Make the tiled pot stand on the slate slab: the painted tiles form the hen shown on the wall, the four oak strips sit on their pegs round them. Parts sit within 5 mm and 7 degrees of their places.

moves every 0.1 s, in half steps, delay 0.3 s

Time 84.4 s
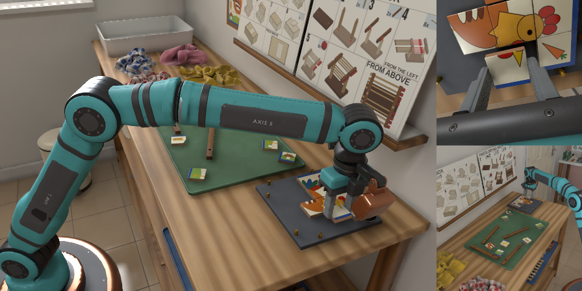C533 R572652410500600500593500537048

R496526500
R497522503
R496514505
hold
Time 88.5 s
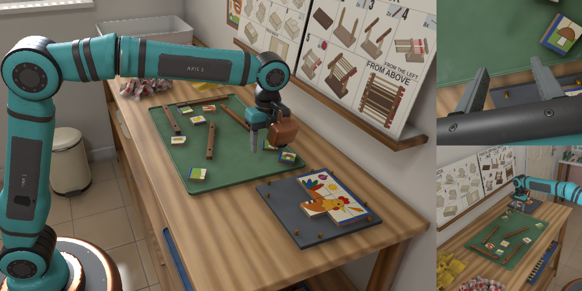C533 R532644469500600499593500537056

R394498640
R394498640502498501500
R392498640
R393502640
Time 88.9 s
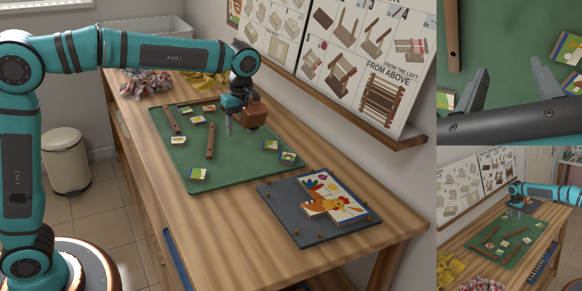C533 R515644491500600499593500537056

R395510639
R406522623500498500500
R420532603
R443538576
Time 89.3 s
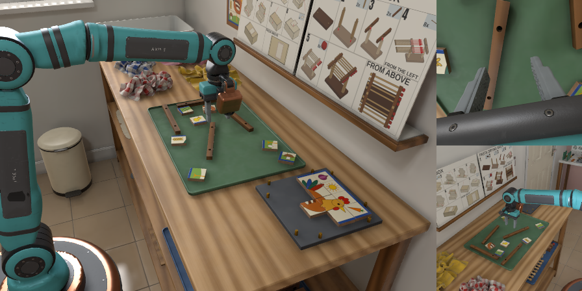C533 R498644513500600500592500538056

R461540551
R479528528
hold
hold
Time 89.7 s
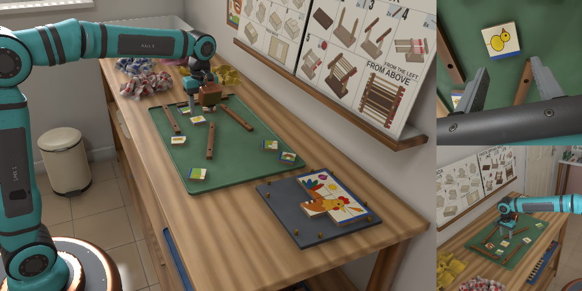C533 R485649531500600499592500539056

hold
hold
hold
hold
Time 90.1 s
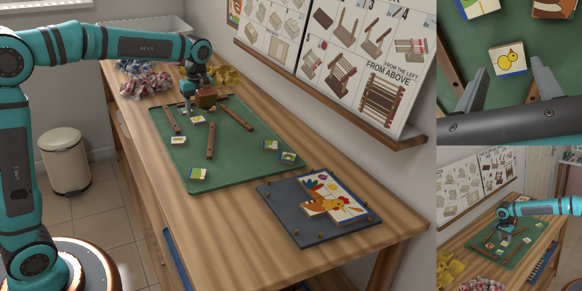C533 R482652535500600499592500539056

R500500496
hold
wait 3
R499514497
R499528497
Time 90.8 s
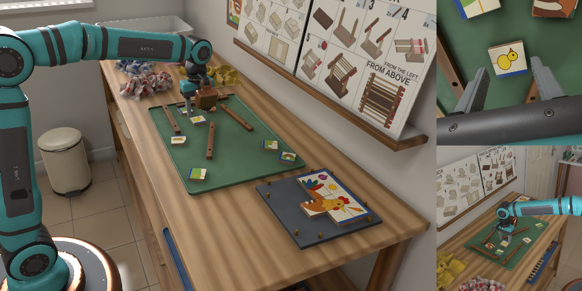C533 R483653534500600499592500539056

R499536497
R498532499
R498522499
hold
hold
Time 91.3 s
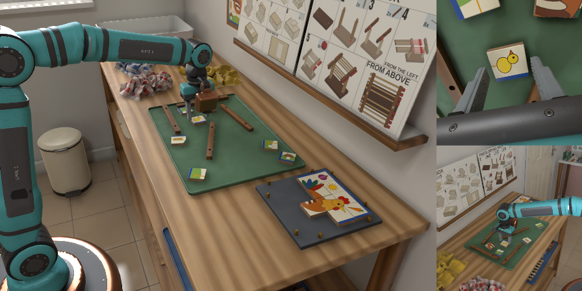C533 R483656534500600499592500539056

R498500499503500499490
R498498499
hold
R498498499500500500500
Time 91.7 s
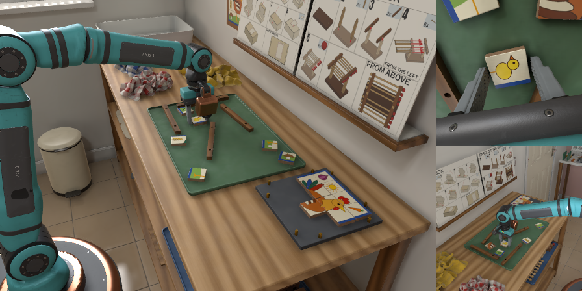C533 R483659534500600499592500539056

R498494499
R498472499
R502448496
R510430482
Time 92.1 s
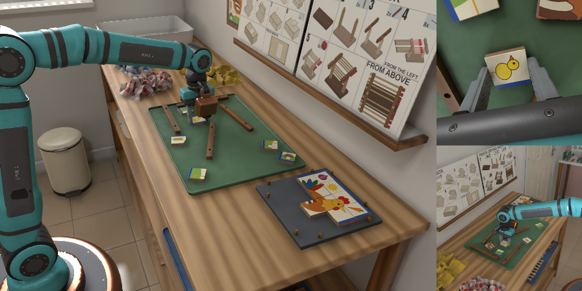C533 R483659534500600500592500539048

R522426459
R547436420
R570446382500502500500
R588466353
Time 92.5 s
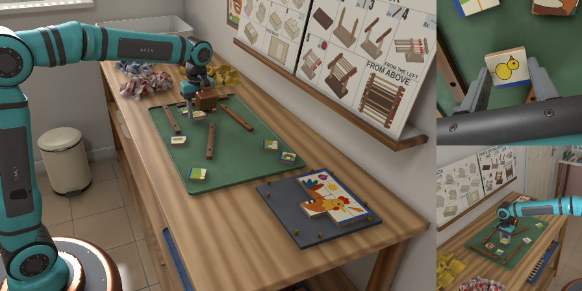C533 R483652533500600500592500539048

R593480340
R595492338
R596496336
R596498336
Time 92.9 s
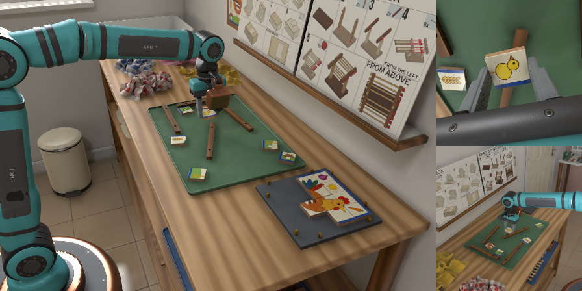C533 R496644512500600501592500538048

R596498336498502499500
R596500336
R595498338
R596498338
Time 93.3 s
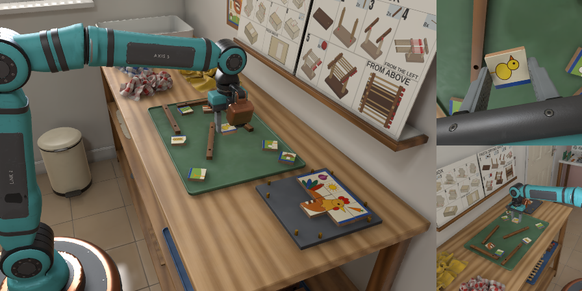C533 R510644490500600501592500538048

R596498338
R596498336
R596498336
R596498338498502499500
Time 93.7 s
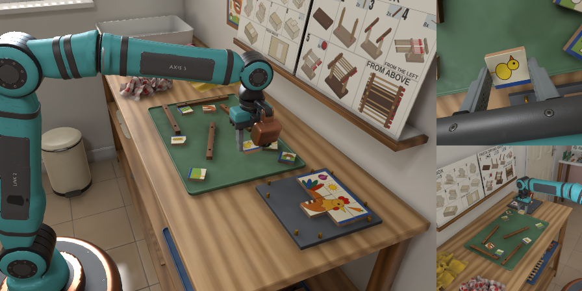C533 R527644461500600501593500537048

R596500338
R595504338
R595512342
R584524357
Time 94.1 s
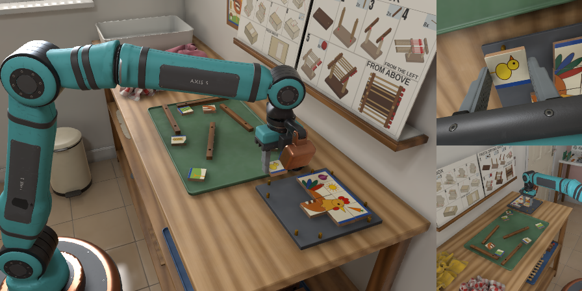C533 R540644439500600501593500537048

R571532380
R551540413
R533538442
R516528470
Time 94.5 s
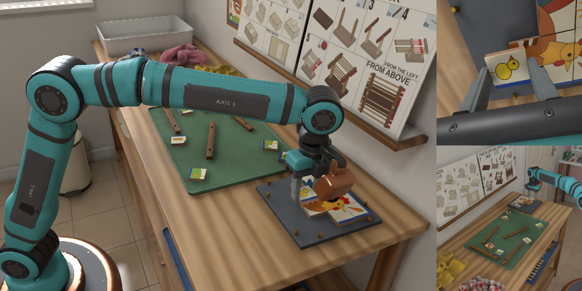C533 R555646414499600501593500537048

hold
hold
hold
hold
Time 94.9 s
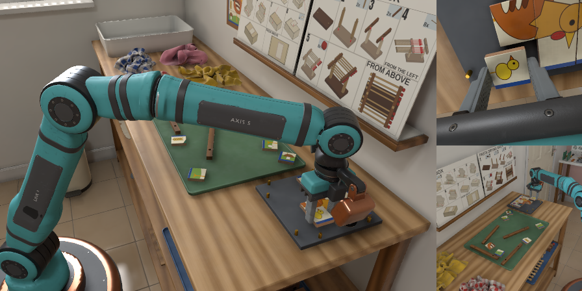C533 R561652405500600500593500537048

hold
hold
R497496501
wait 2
R497508501
R499520502
R499526504
R498524506
R496514505
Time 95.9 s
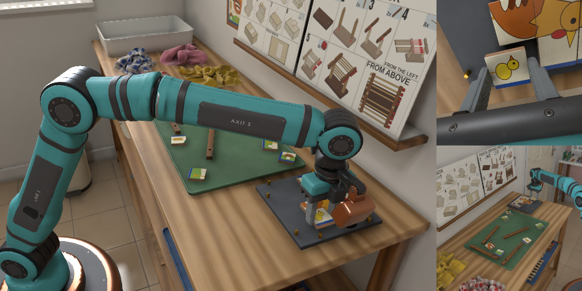C533 R561653405500600500593500537048

R497506503
R497500501
R497498501500500500504
hold
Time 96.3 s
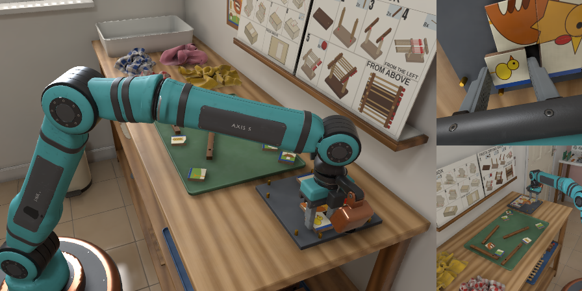C533 R561657405500600500593500537048

R497496501501500498500
R498494499504500491500
R498490499507500481500
R498486499510500474500
R499484502511500472500
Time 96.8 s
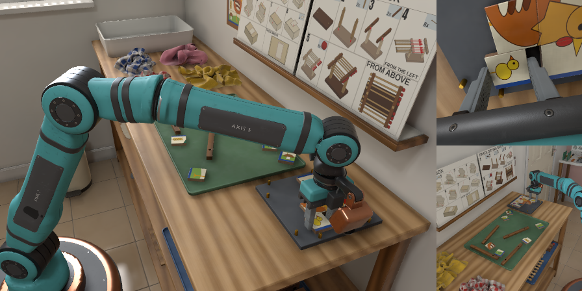C533 R561658406500600500593500537048

R507488505508502480500
R514492508
R520496510
R520498510
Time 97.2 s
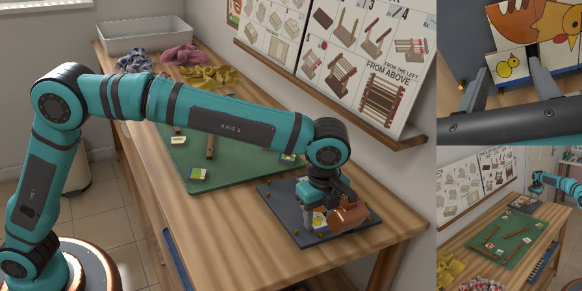C533 R561656405511599505592488536052

R512496507
R507498505
hold
hold
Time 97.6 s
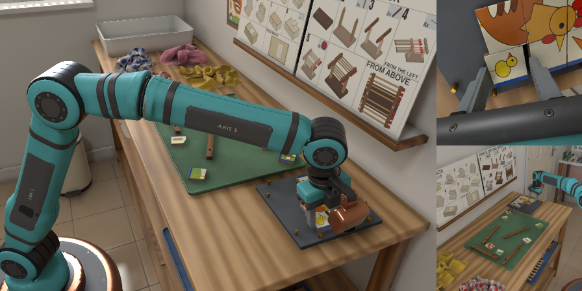C533 R564656407516599506592483535052

hold
R496478499
R493460502
R483442515496498505500
